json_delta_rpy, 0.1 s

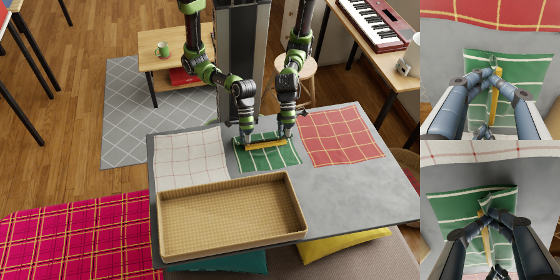R 436 -84 44, 0 0 -100, -100 1 0, 0, tips 0 -6 146, 12 5 148, -12 5 147. L 437 80 44, 0 0 -100, 100 -1 0, 0, tips 0 6 146, 12 -4 147, -12 -5 148. Base. Camera 1273 -304 1115, -63 5 -78, 15 99 -5

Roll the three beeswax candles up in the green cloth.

{"right": {"thumb": {"thumb_x": 0.0, "thumb_y": -13.0, "thumb_z": 5.0}, "index": {"index_x": 0.0, "index_y": 11.0, "index_z": 3.0}, "middle": {"middle_x": 0.0, "middle_y": 11.0, "middle_z": 3.0}}, "left": {"position": {"x": -0.1, "y": 0.2, "z": -0.5}, "thumb": {"thumb_x": 0.0, "thumb_y": 13.0, "thumb_z": 5.0}, "index": {"index_x": 0.0, "index_y": -11.0, "index_z": 3.0}, "middle": {"middle_x": 0.0, "middle_y": -11.0, "middle_z": 3.0}}}
